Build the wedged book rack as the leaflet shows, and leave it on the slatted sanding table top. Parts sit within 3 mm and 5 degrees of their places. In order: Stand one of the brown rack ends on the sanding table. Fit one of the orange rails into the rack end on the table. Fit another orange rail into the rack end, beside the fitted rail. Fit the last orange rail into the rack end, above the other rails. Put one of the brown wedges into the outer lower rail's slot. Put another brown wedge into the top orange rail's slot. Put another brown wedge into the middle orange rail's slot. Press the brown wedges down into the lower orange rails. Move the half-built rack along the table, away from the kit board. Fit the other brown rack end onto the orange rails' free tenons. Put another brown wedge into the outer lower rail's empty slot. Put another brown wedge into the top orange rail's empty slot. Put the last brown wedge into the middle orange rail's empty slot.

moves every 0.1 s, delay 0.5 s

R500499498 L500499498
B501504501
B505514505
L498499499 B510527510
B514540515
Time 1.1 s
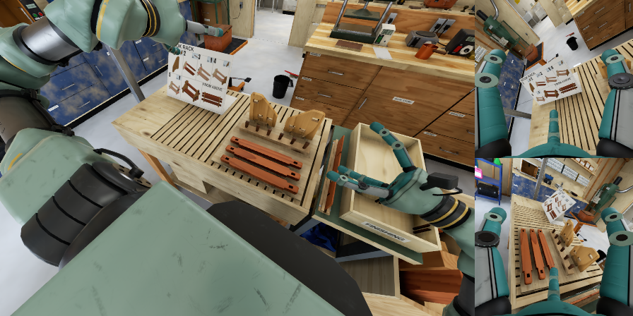C554 R566575309435507575576512564142t500418647i571541647m429541647e606619214 L468532386530529591593512465142t500582647i571459647m429459647e386539324

B517550518
B519556520
B520557520
B519554519
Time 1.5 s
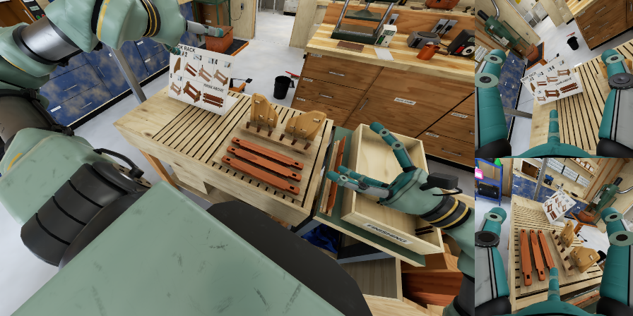C553 R566575310435506576576512564142t500418647i571541647m429541647e605619214 L468531386530529591593513465142t500582647i571459647m429459647e385539326

B516547517
B512537514
B508524509
B504511504
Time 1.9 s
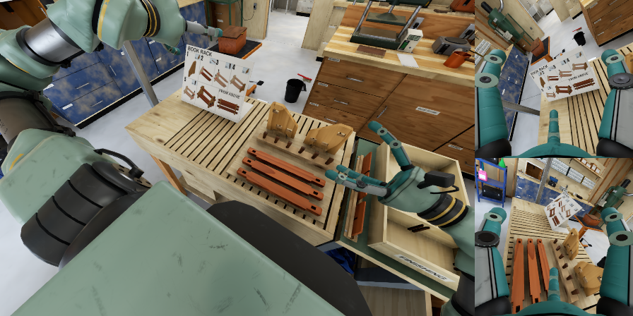C554 R565575310435507575576512564142t500418647i571541647m429541647e608619211 L468532386530530591593512465142t500582647i571459647m429459647e388540322

hold
hold
hold
hold
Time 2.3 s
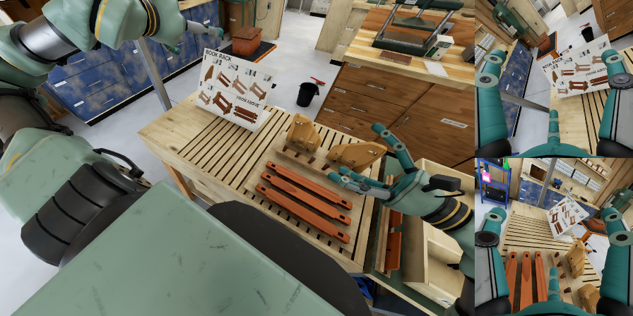C554 R566575308435508575576512564142t500418647i571541647m429541647e608619209 L469532385530530591593512465142t500582647i571459647m429459647e388538321

hold
hold
hold
hold
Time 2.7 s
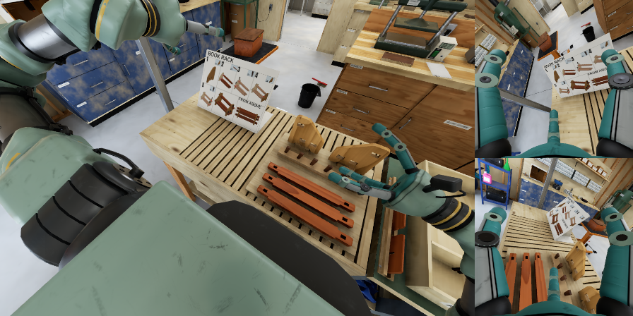C554 R566575308435507576576512564142t500418647i571541647m429541647e606619213 L469531385530529591593513465142t500582647i571459647m429459647e385537324

hold
hold
hold
hold
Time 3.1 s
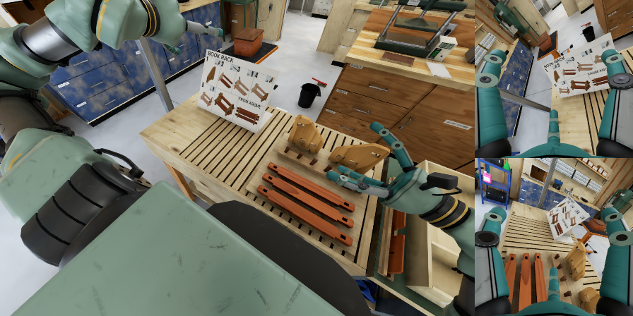C554 R566575309435507575576512564142t500418647i571541647m429541647e607619213 L468532386530530591593512465142t500582647i571459647m429459647e386539324

hold
L499500499
L498503499498499498500
L498507501496498496500
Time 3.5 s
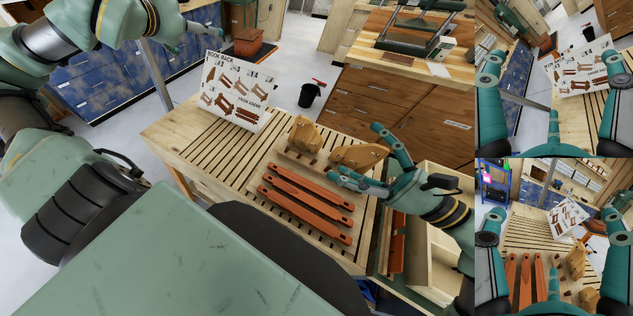C554 R566575309435507575576512564142t500418647i571541647m429541647e606619214 L468532386530529591593512465142t500582647i571459647m429459647e385539324

L497513504493497493500
L497520507490496490500
L498527508488495487500e503520506
Re501499500 L501532509486494486500e506524509
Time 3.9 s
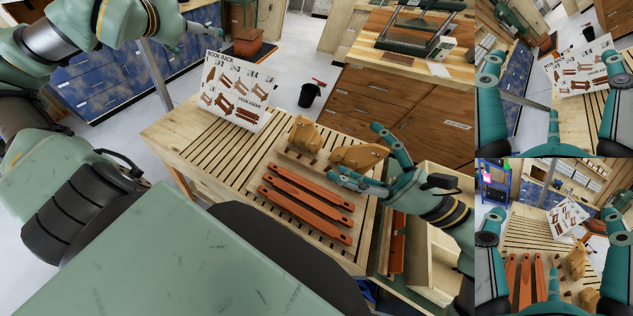C554 R566575309435507575576512564142t500418647i571541647m429541647e606619213 L468532386530529591593512465142t500582647i571459647m429459647e386539324

L507535508484494485500
L514538508482495484500e515528517
L522540506481496484500e519529520
L528540504481497485500e524527522
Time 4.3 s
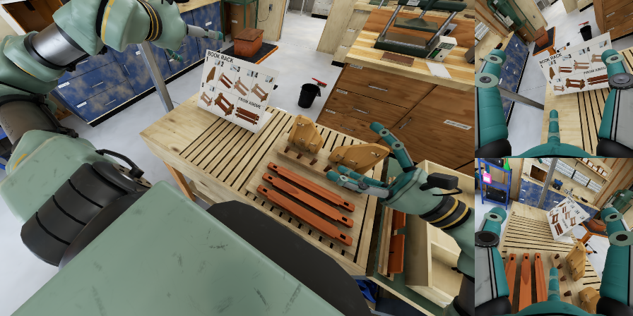C554 R566575309435507575576512564142t500418647i571541647m429541647e606619214 L468537388530534589595502468142t500582647i571459647m429459647e386543325

L534537502481497486500e528524525
L540533499482498488500e532519527
L543529497483499490500e533515527
L544525494485500493500e536511527
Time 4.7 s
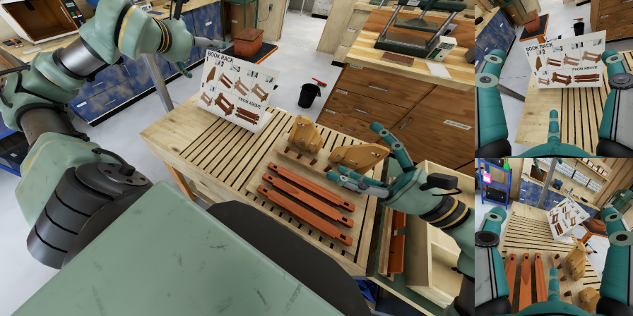C554 R566575309435507575576512564142t500418647i571541647m429541647e606619213 L470549391531544584595480475142t500582647i571459647m429459647e389551329

L542521493487500495500e535506525
L540516492489500496500e534502523
L535512492491499497500e530498520
L529508492493500498500e526496516
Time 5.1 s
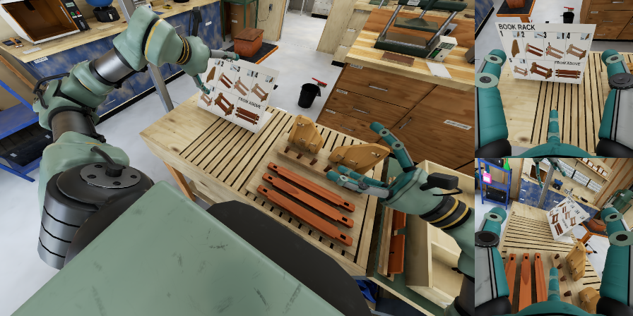C554 R566575309435507575576512564142t500418647i571541647m429541647e606619213 L481561392536556575591462485142t500582647i571459647m429459647e396558336

L522506493495500499500e520496512
L516503494e516498509
L509501496498500500500e511498506
hold
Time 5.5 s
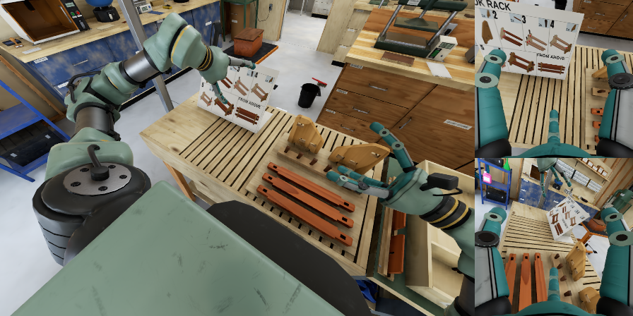C554 R566575309435507575576512564142t500418647i571541647m429541647e606618213 L494569390540564566589454491142t500582647i571459647m429459647e407561344

hold
hold
hold
hold
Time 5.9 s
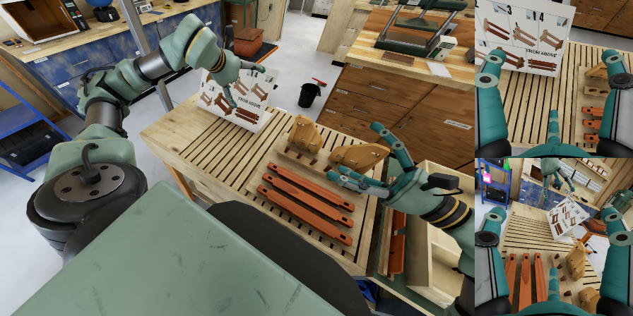C554 R566575309435507575576512564142t500418647i571541647m429541647e606618213 L502571388540567562588453494142t500582647i571459647m429459647e413559348

L500498498
L500497497
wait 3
R498501500496501502500t500502500i498499500m502499500 L511501497497497500500t500497500i498501500m502501500
R495504501492501504500t500511500i491495500m509495500 L524505496495494500500t500489500i490506500m510506500
R492508503486502507500t500512500i490494500m510494500 L541511494491490500500t500488500i490506500m510506500e553493523
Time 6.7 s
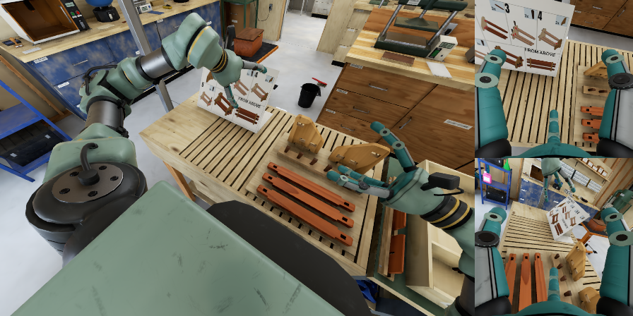C554 R566574309435507575576512564142t500418647i571541647m429541647e606618213 L502571388540568562588453494142t500582647i571459647m429459647e414559349

R491512505482503510500t500510499i491495499m509495499 L553515493488487501500t500490500i491505500m509505500e564483525
R490514506479504511500t500507499i491495499m509495499 L561517491487485502500t500493500i491505500m509505500e572474524
R489515506478504511500t500505500i490494500m510494500 L563519489486483502500t500495500i490506500m510506500e575469520
R488515505478505511500t500505500i489494500m511494500 L563521488487482503500t500495500i491505500m509505500e578470515
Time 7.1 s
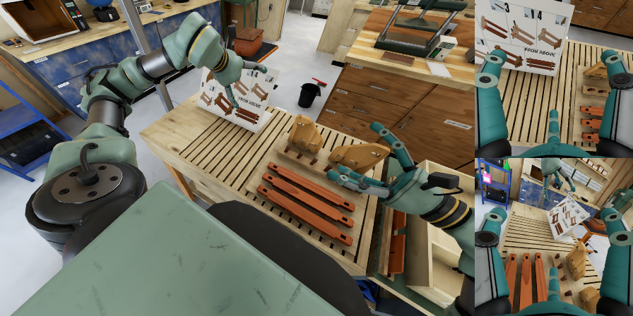C554 R565575309435508576576514564142t500420647i569540647m431540647e607618213 L504571388539569561588453496142t500580647i569460647m431460647e415559349

R488516504478505510500t500506500i489494500m511494500e499499509 L562522487487481503500t500494500i490505500m509505500e579471508
R488516504478506510500t500508500i490494500m510494500e498498515 L561522487487481503500t500493500i490506500m510506500e580473502
R489517503477506509500t500508500i490494500m510494500e499499516 L561524486488481503500t500492500i490506500m510506500e580475496
R490519503477507509500t500509500i496497500m504497500 L560526486488481503500t500492500i490506500m510506500e582479489
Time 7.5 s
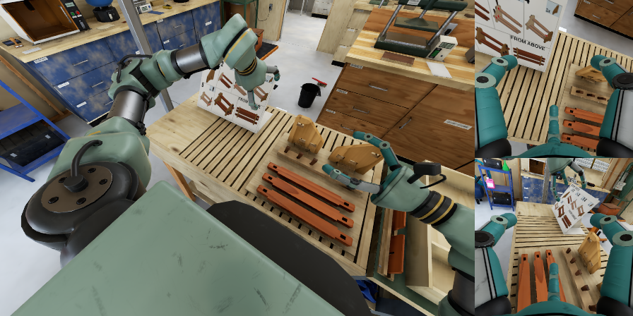C554 R562579311436516575575533557114t500434646i556532646m444532646e606618216 L520577386530577557588454515115t500566647i556468647m444468647e433556356

R491519502477508508500t500509500i496497500m504497500 L560526486489481504500t500492500i490506500m510506500e582483483
R492519501477509508500t500509500i496498500m504498500 L560525486490481504500t500492500i489506500m510506500
R492519501478509507500t500502500i499500500m501500500 L559525485491481504500t500491500i491505500m510505500
R493520500478510507500t500503500i493497499m507497499 L557525485492482504500t500488500i495503500m505503500
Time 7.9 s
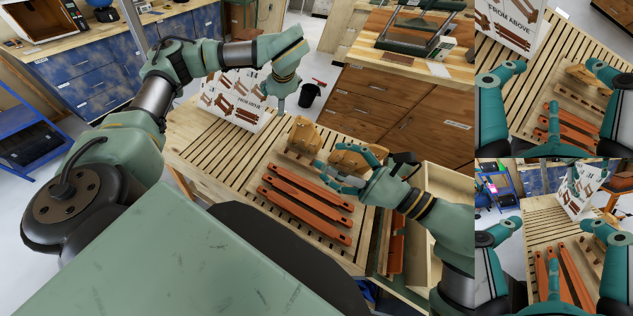C554 R558586313438527573573554542089t500442646i543525647m457525647e605618219 L539586382516586549583461539091t500558647i544474647m456474647e457546360

R493520499478510506500t500503500i499499500m501499500 L553526486493482504500t500488500i497502500m504502500
R495520498478511506500t500505500 L545522488494485503500t500495499i498501499m502501499
R495520498478511505500t500502500i499499500m501499500 L536517490496488502500t500497499i494504498m506504498
R495521497478512504500t500506499i492496498m508496498 L521511494497493501500t500497500i499500500m500501500
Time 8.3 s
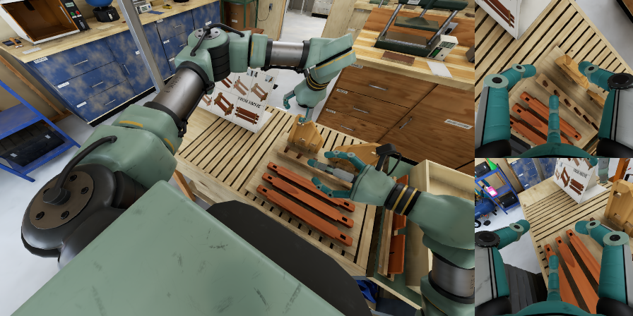C554 R556592314441540570570569519074t500453646i538522647m462522647e605618224 L559594378503592540574471561066t500548647i532481647m467481647e483539356

R495520497479513504500t500502500i501501500m499501500 L510505496t500497500i498501500m502502500
R495520496479514503500 L501501499500499500500t500493499i493504498m507504498
R496520495479514503500 Lt500499500i501500500m500499500
R497519495479514502500e510488510 Lt500499501i504498501m497497501
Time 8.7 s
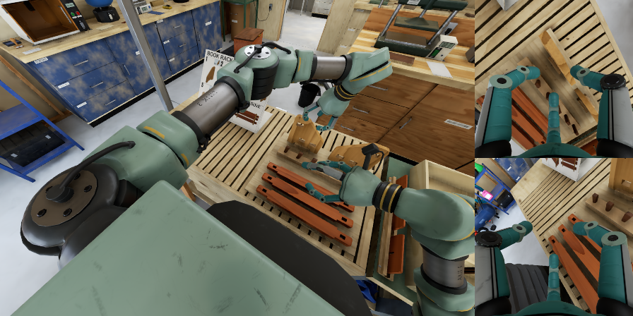C554 R554599313445553565565575493068t500456646i536520646m464520646e605616228 L575602374491594532562481576051t500537647i528484646m472484646e508543345

R498519494480515502500e515482509
R500518493480516502500e520477508
R500518492481517501500e519476509
R500518492481517501500e518475510 Lt500500499m499500500
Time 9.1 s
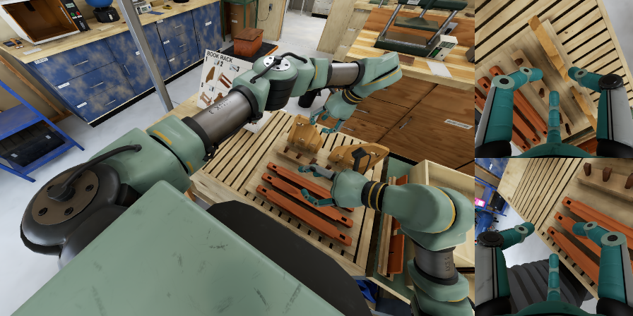C554 R553607312451565558559573466066t500459646i535521646m465520646e605615231 L580605373489595529559482579040t500531646i522487645m477487645e517546338

R500517492481517500500e517475512
R500516492482518500500e515474514
R500515491482519500500e514474515
R500514491483519499500e511477515
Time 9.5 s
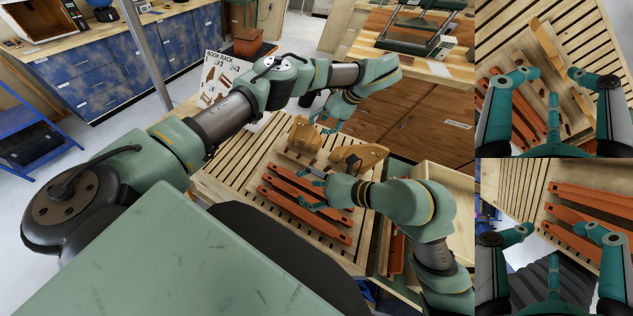C554 R553614310459577549549564442068t500458646i536521646m464521646e609610234 L580605373489595530559482579047t500532647i527484647m473484647e517546338

R500514491483519499500e507479516
R500513491484520498500e506480517
R500512492485520498500e506478517
R500511492486521498500e505477518
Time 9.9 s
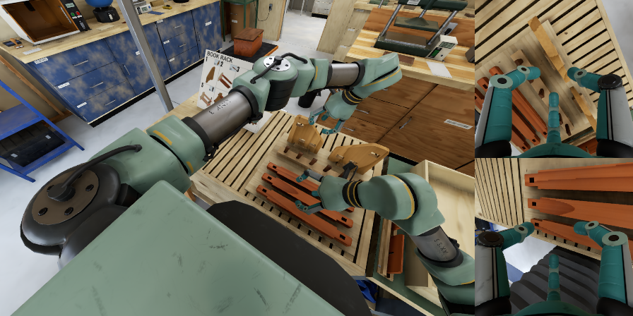C554 R554620308467586540536550421068t500458646i536521646m464521646e614602238 L580605373489595530559482579048t500532646i528484647m473484647e517546338

R500510492486521498500e502480518
R499510492487522497500e500482518
R499510492487522497500e498482519
R498509493488522496500e498482519
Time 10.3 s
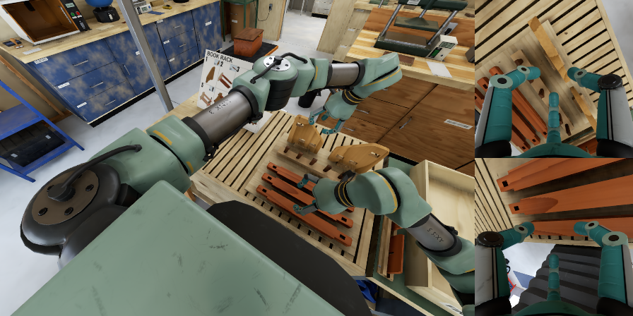C554 R555625304476593529517534408068t500458646i536521646m464521646e617595243 L580605373489595530559482579048t500532646i528484647m472484647e517546338

R498508493489523496500e497483519
R498508494490523496500e494486519
R497508494490523496500e494488518
R497508495491523496500e492489518
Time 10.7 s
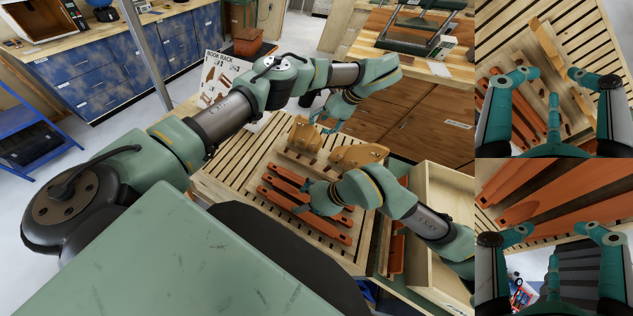C554 R555629302484597520495519402068t500458646i536521646m464521646e618589248 L580605373489595530559482579048t500532646i528484647m472484647e517546338

R497507495492522495500e492492516
R497505496493519496500e492496513
R497503497495515497500e493496511
R498502498496510498500
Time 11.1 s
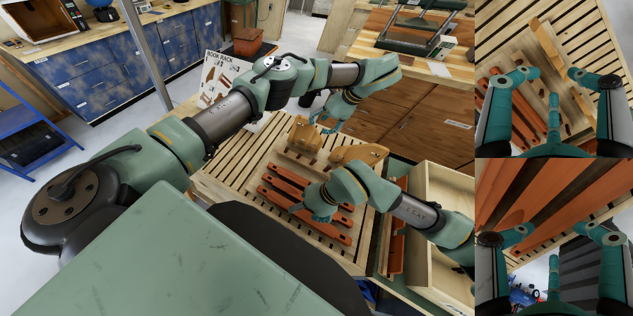C554 R555632299492599510471508405068t500458646i536521646m464521646e617583254 L580605373489595530559482579048t500532646i528484647m472484647e517546338

hold
hold
hold
hold
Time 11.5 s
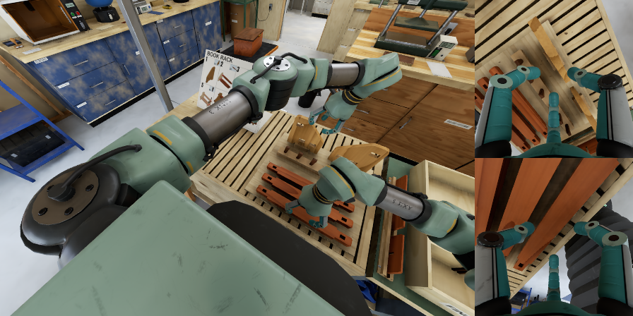C554 R555635298498600502450501414068t500458646i536521646m464521646e615581259 L580605373489595530559482579048t500532646i528484647m472484647e517546338

hold
hold
R498498499 L497498499
L496498499
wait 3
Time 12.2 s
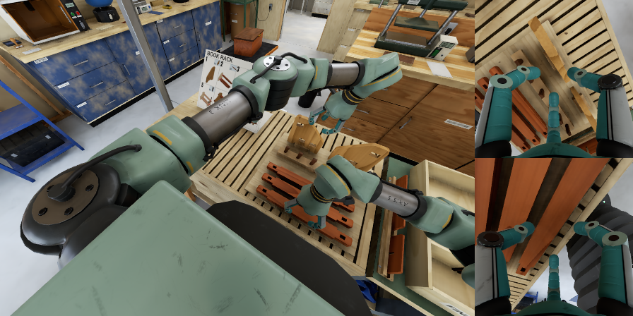C554 R555635298500600500444500417068t500458646i536521646m464521646e614580261 L580605373489595530559482579048t500532646i528484647m472484647e517546338

L497509502t500498500i498501500m502501500
L496520506t500496499i494504498m506504498
L495531509499499500500t500498500i499501500m501501500
L495534510t500495499i493504498m507504498
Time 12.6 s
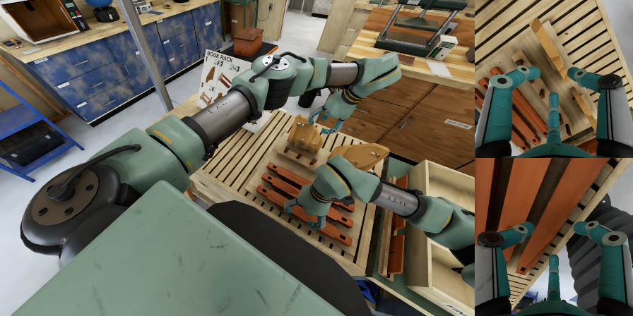C554 R554635297500600500444500417068t500458646i536521646m464521646e614580261 L579605373489595530559482579048t500532646i528484647m472484647e517545338

L495533509t500501501i502499501m498499501
L495528508
L495518505
hold
